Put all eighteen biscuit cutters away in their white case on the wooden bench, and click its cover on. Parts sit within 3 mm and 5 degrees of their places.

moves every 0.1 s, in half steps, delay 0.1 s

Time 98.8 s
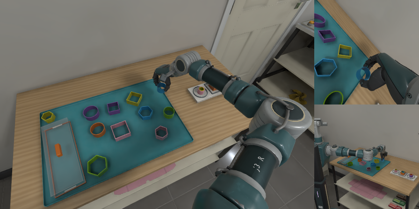C553 R518641383500600500438500578038t515519624i524572626m507571626r490542556l478541551e575582294

R614500520500518500500
R614500518501518498500
R614498518501520498500
R614498520500520500500
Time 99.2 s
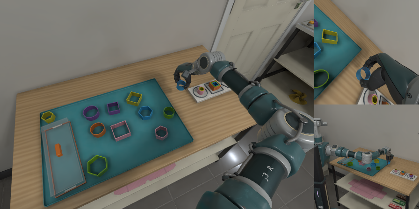C553 R543641388500600500449500586038t515519624i524572626m507571626r490542556l478541551e579584289

R602504518500516500500
R580512515500512500500e493508508
R554520508501510498500
R528526503
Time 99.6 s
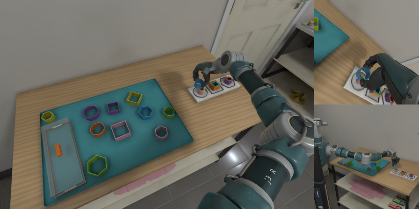C553 R561643392500600500458500591038t515519624i524572626m507571626r490542556l478541551e579585289

R511524499
R503516499
R499508496
R498502495
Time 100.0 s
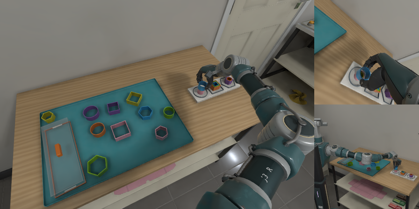C553 R562647393500600500458500591038t515519624i524572626m507571626r490542556l478541551e578585290

hold
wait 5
R497498497
R495498496
hold
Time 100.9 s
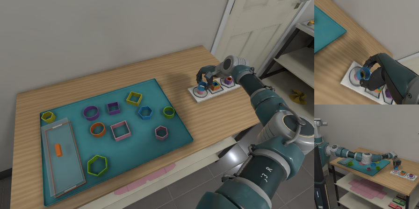C553 R562648393501600500458500591038t515519624i524572626m507571626r490542556l478541551e578585290

hold
hold
R501498496
R503498499
R501500498
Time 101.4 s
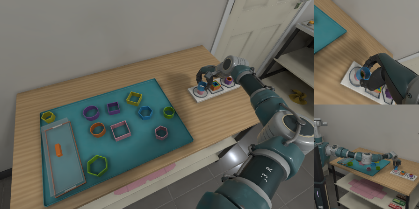C553 R562648393500600500458500591038t515519624i524572626m507571626r490542556l478541551e578585290

R499504497
R499508497
R499508497
R498508495
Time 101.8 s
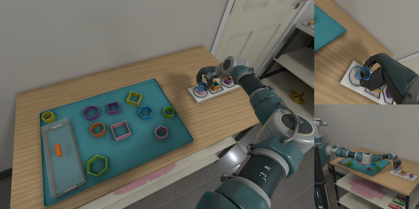C553 R562650393500600500458500591038t515519624i524572626m507571626r490542556l478541551e578585291

R498508495
R498508495
R497508497
R499508497
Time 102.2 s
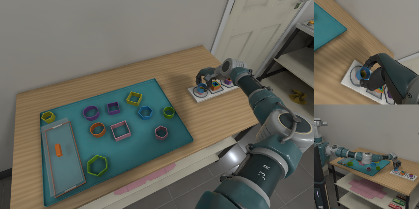C553 R562652393500600500458500591038t515519624i524572626m507571626r490542556l478541551e577585291

R499508497
R498508495
R498508495
R498508495
